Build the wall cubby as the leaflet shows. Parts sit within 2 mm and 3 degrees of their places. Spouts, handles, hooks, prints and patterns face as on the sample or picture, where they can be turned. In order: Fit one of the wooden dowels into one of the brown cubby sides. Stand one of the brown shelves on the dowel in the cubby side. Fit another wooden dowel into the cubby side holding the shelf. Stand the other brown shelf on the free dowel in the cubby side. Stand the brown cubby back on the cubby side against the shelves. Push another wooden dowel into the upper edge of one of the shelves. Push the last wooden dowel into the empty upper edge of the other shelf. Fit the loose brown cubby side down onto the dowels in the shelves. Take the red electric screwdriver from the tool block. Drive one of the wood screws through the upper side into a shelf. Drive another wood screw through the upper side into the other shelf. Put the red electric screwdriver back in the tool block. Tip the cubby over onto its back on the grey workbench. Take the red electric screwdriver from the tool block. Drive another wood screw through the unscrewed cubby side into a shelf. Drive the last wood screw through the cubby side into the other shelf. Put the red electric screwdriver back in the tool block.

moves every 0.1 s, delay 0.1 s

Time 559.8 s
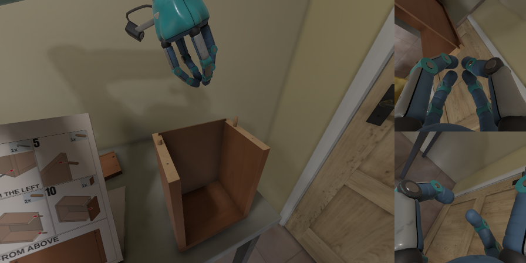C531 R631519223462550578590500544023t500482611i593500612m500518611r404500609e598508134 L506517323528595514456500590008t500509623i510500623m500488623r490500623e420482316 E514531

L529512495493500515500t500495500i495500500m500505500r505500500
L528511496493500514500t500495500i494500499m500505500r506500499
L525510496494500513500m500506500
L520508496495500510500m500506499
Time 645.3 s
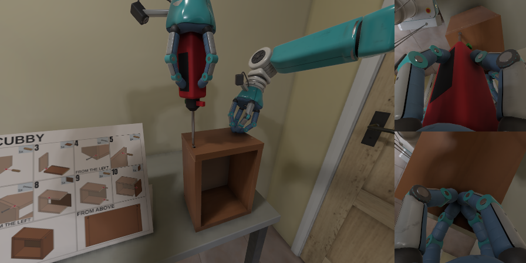C521 R528536349458582461494540591007t500489619i502500622m500509617r492500618e582481306 L497503325500600501431499572035t500524622i524500623m500476622r476500622e434457291 E494521

Rt500522485i471500468m500474476r527500476 L500515500
Rt500513491i477500478m500481484r520500484
Rt500507496i485500488m500488492r512500492
Rt500500499i493500495m500496498r503500498
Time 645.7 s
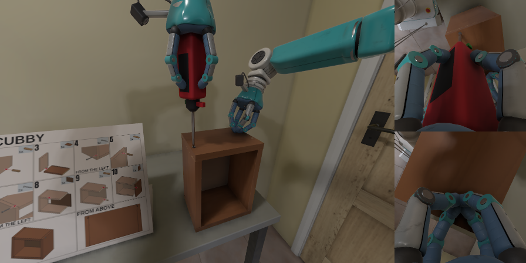C521 R528536348458582461494540591002t500493618i502500620m500508617r494500617e582481306 L498503325500600501430499572035t500524622i524500623m500476622r476500622e434457291 E494521

Rt500494502i502500502m500505503r494500503
Rt500494502i502500502r494500503
Rm500505503r495500503
Rt500507497i488500492m500492496r507500496
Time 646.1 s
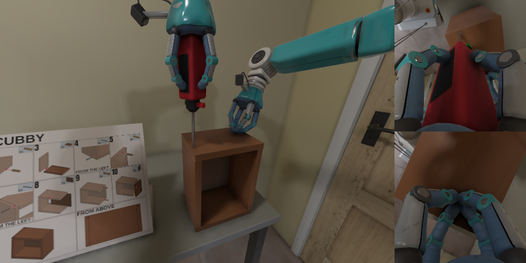C521 R528536348458582461494540591009t500487620i505500622m500510618r492500618e582481306 L497504325500600501430499572035t500524622i524500623m500476622r476500622e434457291 E494521

Rt500518489i475500477m500480484r521500484
Rt500523484i471500468m500474476r527500476
Rt500517488i474500473m500477480r523500480
Rt500510494i481500484m500484488r515500489
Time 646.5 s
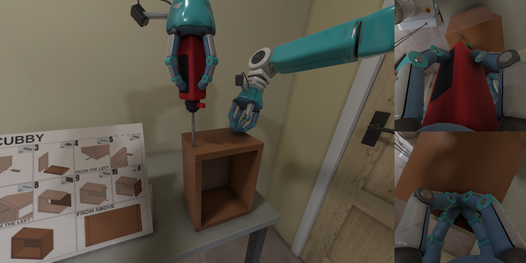C521 R528536348458582461494540591001t500493617i502500620m500508616r495500616e582481306 L497504325500600501430499572035t500524622i524500623m500476622r476500622e434458291 E494521

Rt500503498i489500493m500492495r507500496
Rt500497501i497500499m500500501r498500501
Rt500494503i502500503m500505504r493500504
Rt500495502
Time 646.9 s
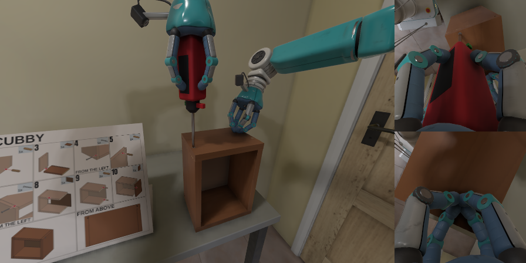C521 R528536348458582461494540591006t500489619i503500621m500509617r492500618e582481306 L497504325500600501430499572035t500524622i524500623m500476622r476500622e434458291 E494521

Rt500498501i499500500m500503502r497500502
Rt500511494i484500487m500489492r513500492
Rt500521486i472500472m500477480r525500480 L500511501
Rt500522485i471500469m500475476r528500476
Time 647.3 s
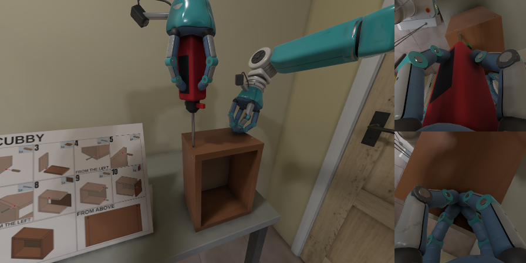C521 R528536348458582461494540591002t500493617i502500620m500508616r494500617e582481305 L497504325500600501430500571035t500524622i524500623m500476622r476500622e434458291 E494521

Rt500515490i476500477m500479483r521500483
Rt500508495i483500487m500486491r513500491
Rt500501498i491500494m500494497r505500497
Rt500495502i500500501m500503503r496500503
Rt500494502i502500502m500505503r494500503 L500512500
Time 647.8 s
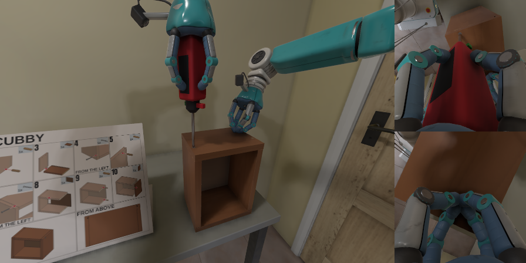C521 R528536348458582461494540591006t500489619i503500621m500509617r493500618e582481306 L497504325500600501430499571035t500524622i524500623m500476622r476500622e434458291 E494521

Rr495500503
Rt500502500i495500498m500499500r501500500
Rt500514493i481500485m500486490r515500490
Rt500523485i471500470m500475477r527500477
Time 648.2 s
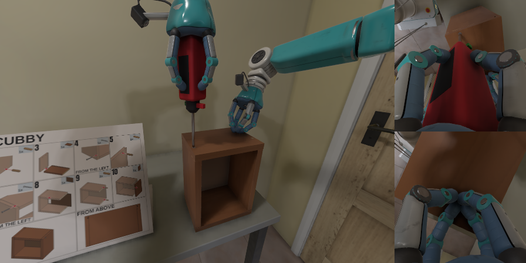C521 R528536348458582461494540591005t500490619i503500621m500509617r493500618e582481306 L497504325500600501430499571035t500524622i524500623m500476622r476500622e434458291 E494521

Rt500519487i473500472m500477479r525500479
Rt500511493i480500483m500484488r517500488
Rt500504497i488500492m500492495r508500495
Rt500498501i497500499m500500501r499500501
Rt500494502i502500502m500505503r494500503
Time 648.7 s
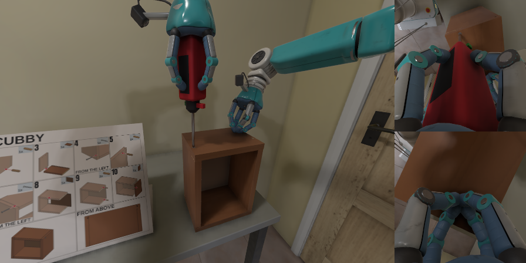C521 R528536348458582461494540591004t500491619i503500621m500508617r494500617e582481306 L497504325500600501430499571035t500524622i524500623m500476622r476500622e434458291 E494521

Rm500505503r495500503
Rt500497501i500500501
Rt500505498i492500495m500496498r504500498
Rt500516491i478500481m500483488r518500487
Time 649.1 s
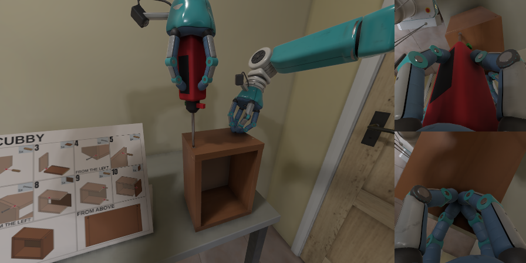C521 R528536348458582461494540591008t500488620i504500622m500510618r492500618e582481306 L497504325500600501430499571035t500524622i524500623m500476622r476500622e434458291 E494521

Rt500524484i470500467m500473476r528500475
Rt500517488i474500474m500478481r523500481
Rt500510494i481500485m500486490r515500490
Rt500503498i489500493m500494496r506500496
Rt500496501i498500500m500502502r497500502
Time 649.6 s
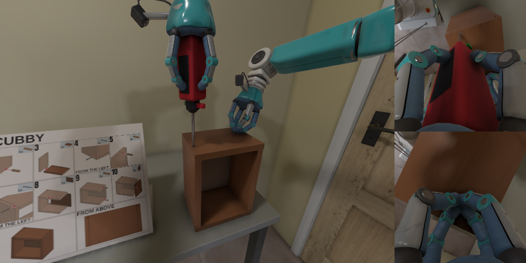C521 R528536348458582461494540591002t500492619i502500621m500508617r494500617e582481306 L497504325500600501430499571035t500524622i524500623m500476622r476500622e434458291 E494521

Rt500495502i501500502m500505503r494500503
L500510500
Rt500499501i498500500m500503502r497500502 L500506500
Rt500511494i483500487m500488492r512500492 L500501500
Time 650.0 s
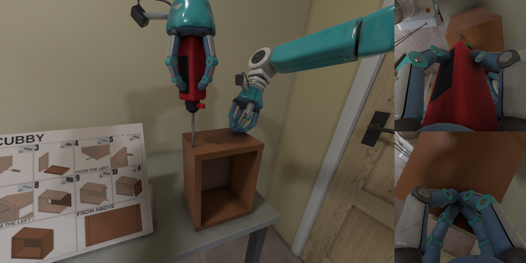C521 R528536348458582461494540591008t500488620i504500623m500509618r492500618e582481305 L497504325500600501430499572035t500524622i524500623m500476622r475500622e434458291 E494521

Rt500521486i472500472m500477481r523500480 L500497500e502496500
Rt500521484i471500468m500475477r525500476 L500492500m500537475e502493499
Rt500512491i478500480m500483486r517500486 L500488499
Rt500505497i486500490m500490494r508500495 L500488499
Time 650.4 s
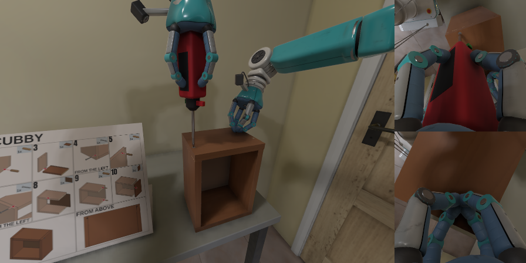C521 R528536348458582461494540591001t500493618i502500620m500508616r494500616e582481305 L497501325500600500431500573035t500525622i524500623m500476622r475500622e435455290 E494521

Rt500499501i495500498m500499500r500500501 L500492499
Rt500494503i502500502m500505504r493500504
Rt500495502i501500502
hold
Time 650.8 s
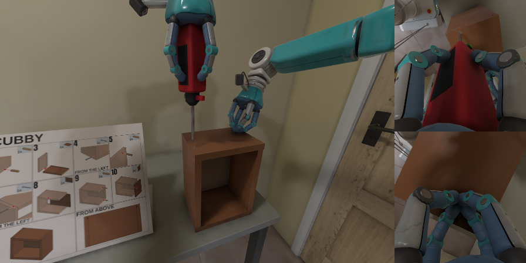C521 R528536348458582461494540591007t500488620i504500622m500509618r492500618e582481305 L497500325500600500431500573035t500525622i524500623m500476622r475500622e435455290 E494521

Rt500507496i489500492m500494496r506500496
Rt500518489i476500478m500482485r518500485
Rt500523484i470500467m500474476r526500476
Rt500517489i474500474m500478481r521500482
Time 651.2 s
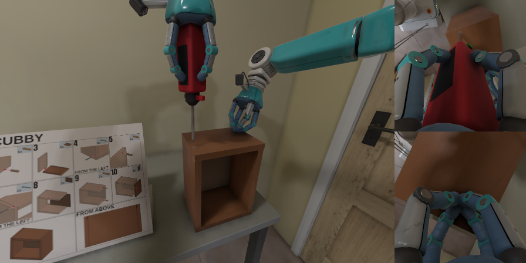C521 R528536348458582461494540591001t500493618i502500620m500508616r494500616e582481305 L497500325500600500431500573035t500525622i524500623m500476622r475500622e435455289 E494521

Rt500510493i481500484m500485489r513500490
Rt500503498i489500493m500493496r505500497
Rt500497501i497500500m500501502r496500503
Rt500494502i502500502m500505503r493500504
hold
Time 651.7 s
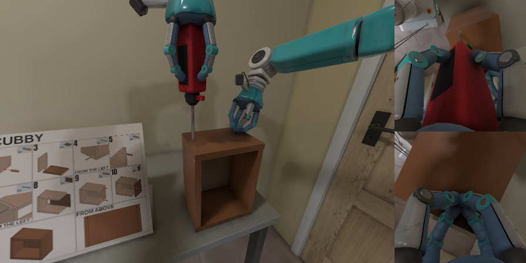C521 R528536348458582461494540591006t500489619i503500622m500509617r492500617e582481305 L497500325500600500431500573035t500525622i524500623m500476622r475500622e435455290 E494521

Rm500504503
Rt500509496i486500490m500491495r509500495
Rt500519488i474500476m500479483r522500484
Rt500523484i470500468m500475476r528500476
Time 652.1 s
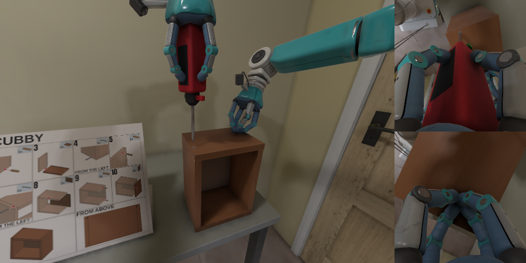C521 R528536348458582461494540591003t500492618i502500621m500508617r493500616e582481305 L497500325500600500431500573035t500525622i524500623m500476622r475500622e435455290 E494521

Rt500516488i474500474m500478480r523500481
Rt500509494i481500484m500485489r515500490
Rt500503498i488500493m500492496r507500497
Rt500496501i497500500m500501501r498500502
Rt500494502i501500502m500505503r494500503
Rr494500503
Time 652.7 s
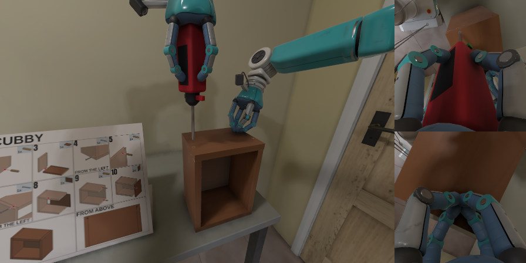C521 R528536348458582461494540591005t500490619i502500622m500509617r493500618e582481305 L497500325500600500431500573035t500525622i524500623m500476622r475500622e435455290 E494521

hold
Rt500509496i486500490m500491495r509500495
Rt500519488i474500476m500479483r521500483
Rt500523485i470500468m500474476r526500476
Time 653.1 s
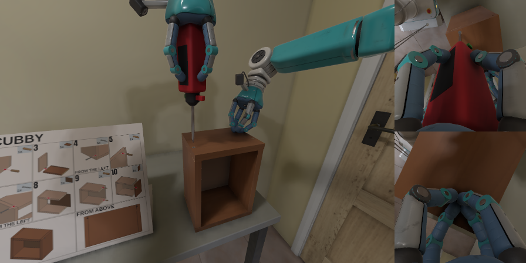C521 R528536348458582461494540591003t500492618i502500621m500508617r494500617e582481305 L497500325500600500431500573035t500525622i524500623m500476622r475500622e435455290 E494521

Rt500516489i474500473m500478480r521500481
Rt500509494i480500483m500485488r514500489
Rt500503498i488500492m500492495r506500496
Rt500496502i497500500m500501502r497500502
Rt500494503i501500502m500505504r493500504
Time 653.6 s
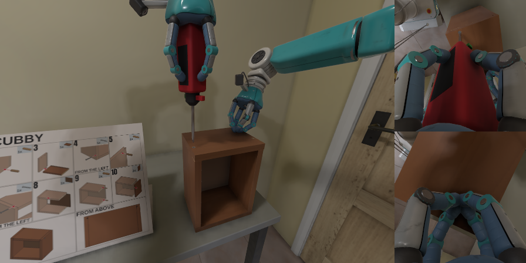C521 R528536348458582461494540591003t500492618i502500621m500508617r493500616e582481305 L497500325500600500431500573035t500525622i524500623m500476622r475500622e435455290 E494521

Rt500495502m500504503
E502500
Rt500500501 E514501
Rr497500502 E540502
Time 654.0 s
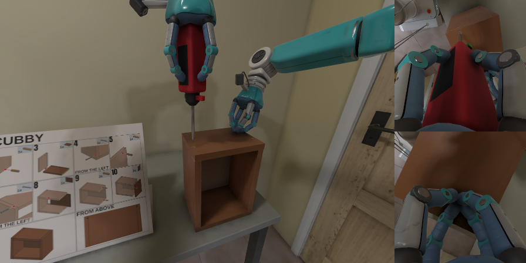C521 R529536348458582461494540591009t500487620i504500623m500509618r491500618e583481305 L498500325500600500432500573035t500525622i524500623m500476622r475500622e435455290 E494521

Rt500502500r498500502 E573504
Rt500502500r499500503 E605506
E629508
Rr499500502 E643509
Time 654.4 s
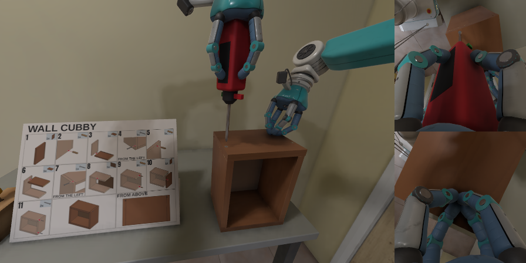C522 R565535333448582477524540589007t500488621i504500623m500509618r492500619e602480275 L528500320500600500458500591035t500525622i524500623m500476622r475500622e457454307 E513522

Rt500501500 E645509
Rr499500501 E634508
Rt500502500 E611507
E579505
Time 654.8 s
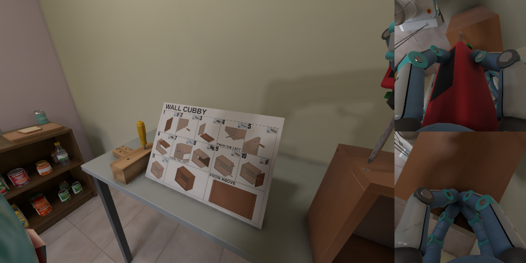C524 R612534277444582511570540559007t500489621i504500623m500509618r493500619e609480208 L575499288500600500518500598035t500525622i524500623m500476622r475500622e509454318 E548524

Rm500502502
hold
hold
hold
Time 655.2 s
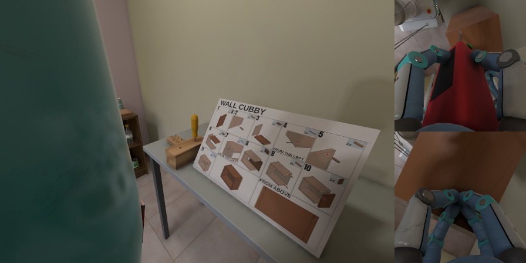C525 R620534253447582522581540543006t500489622i504500623m500509618r493500619e602479186 L585499271500600500538500592035t500525622i524500623m500476622r475500622e527453314 E560525

Rr500500501
hold
Rm500502502
Rt500505498i494500496m500497500r504500499
Rt500515491i480500483m500484489r517500488
Rt500517489i476500479m500480485r521500484
Rt500509494i485500489m500489493r512500492
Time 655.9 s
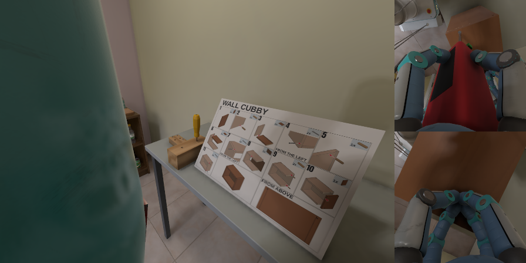C525 R620534252448582522581540543002t500492621i503500622m500508618r495500619e602479185 L585499271500600500538500592035t500525622i524500623m500476622r475500622e527453314 E560525

Rt500501499i495500497m500498500r502500499
Rt500497501i500500501m500504503r496500502
hold
Rm500503502
Rt500505498i492500495m500497499r504500498
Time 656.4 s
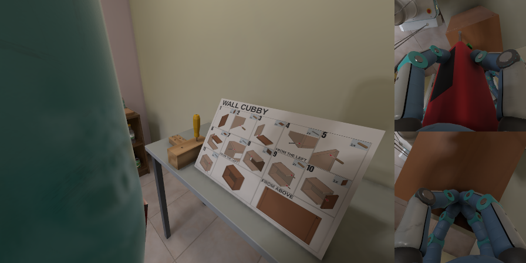C525 R620534252448582522581540543006t500489622i505500623m500508618r493500619e602479185 L585499271500600500538500592035t500525622i524500623m500476622r475500622e528453314 E560525

Rt500515491i478500482m500484488r517500487
Rt500523483i469500467m500474476r528500475
Rt500517488i475500476m500479483r522500482
Rt500509493i483500486m500487491r513500491
Rt500502498i491500495m500496498r504500498
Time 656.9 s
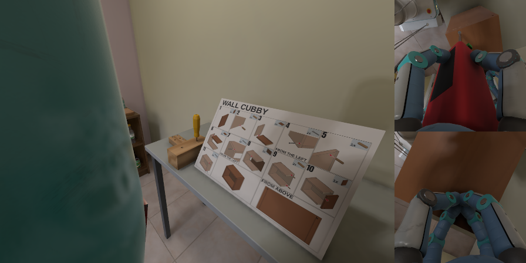C525 R620535252447582522581540543001t500493620i503500621m500508617r495500617e602480185 L585499271500600500538500592035t500525622i524500623m500476622r475500622e527453314 E560525

Rt500496501i500500501m500505503r495500503
hold
Rr496500502
Rt500502499i495500498m500501501r499500500
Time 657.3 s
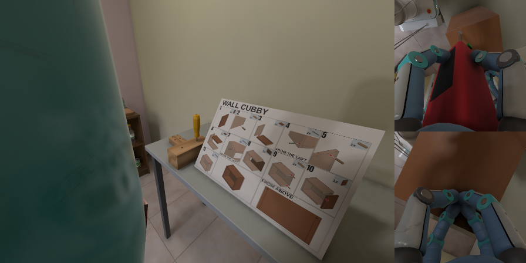C525 R620534252447582522581540543006t500489621i505500623m500509618r493500619e602479186 L585499271500600500538500592035t500525622i524500623m500476622r475500622e528453314 E560525

Rt500512492i481500485m500487491r514500490
Rt500521485i471500471m500476479r524500478
Rt500520485i471500469m500476478r525500477
Rt500512492i478500481m500483487r517500487
Rt500505496i486500490m500491494r508500494
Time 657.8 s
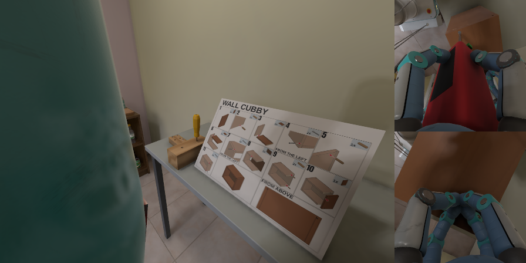C525 R620535252447582522581540543002t500492619i503500621m500508617r495500617e602480186 L585499271500600500538500592035t500525622i524500623m500476622r475500622e528453314 E560525

Rt500499500i495500498m500499500r500500501
Rt500495502i501500502m500505503r494500503
hold
hold
Rt500507497i488500492m500494497r506500496
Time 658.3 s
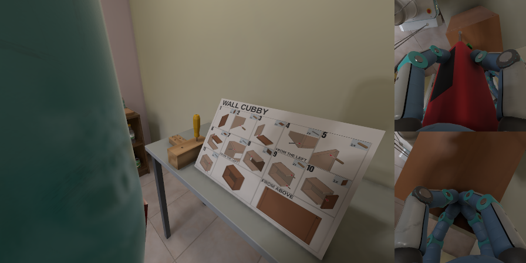C525 R620534252447582522581540543008t500488620i504500623m500509617r492500618e602480186 L585499271500600500538500592035t500525622i524500623m500476622r475500622e528453314 E560525

Rt500517489i475500478m500482486r519500485
Rt500522483i469500466m500474476r526500475
Rt500515489i474500476m500479483r520500483
Rt500508495i482500486m500487491r512500492
Rt500501499i490500494m500495497r504500498
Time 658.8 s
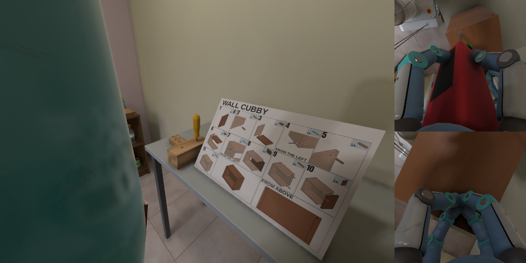C525 R620535252447582522581540543002t500492618i502500621m500508617r494500616e602480186 L585499271500600500538500592035t500525622i524500623m500476622r475500622e528453314 E560525

Rt500495502i500500501m500504503r495500503
Rt500495502i501500501m500505503r494500503
hold
Rt500501500i496500498m500501501r499500501
Rt500512493i482500486m500487491r513500491
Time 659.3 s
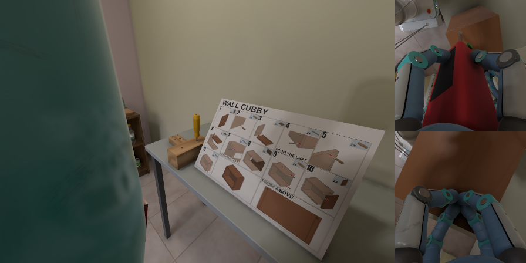C525 R620534252447582522581540543008t500488620i504500622m500509617r492500618e602480186 L585499271500600500538500592035t500525622i524500623m500476622r475500622e528453314 E560525

Rt500521486i471500472m500477480r523500480
Rt500520486i472500471m500476479r524500479
Rt500511493i479500482m500483488r515500488
Rt500504497i486500491m500491495r507500495
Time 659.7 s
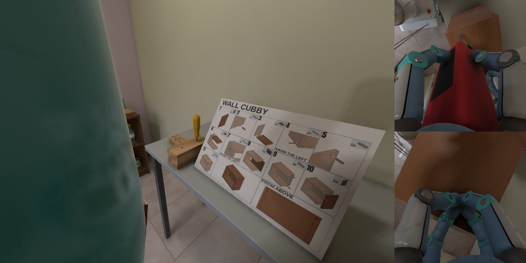C525 R620535252447582522581540543003t500492618i502500621m500508617r494500616e602480186 L585499271500600500538500592035t500525622i524500623m500476622r475500622e528453314 E560525

Rt500498500i495500498m500499500r499500501
Rt500494502i501500502m500505503r493500504
hold
Rm500504503
Rt500507497i489500493m500494497r507500497
